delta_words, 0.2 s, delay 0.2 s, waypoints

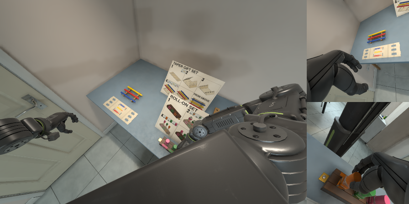R 174 660 101, 1 100 0, -67 1 -74, 16, tips 12 24 105, 21 52 105, 6 52 105, -8 36 47, -18 35 43. L -365 438 178, 0 100 0, 5 0 -100, 36, tips 13 -15 104, 20 -63 105, 6 -63 105, -8 -34 55, -18 -32 50. Base. Camera 758, 0 82 58, 100 0 0

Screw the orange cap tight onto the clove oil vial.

R right 1 away 1 cw 38 close 14t503519494i498493498m499488494r500500500l500500500 L right 0 tipaway 0 close 1t500500500r500500499l501500500 B500500500
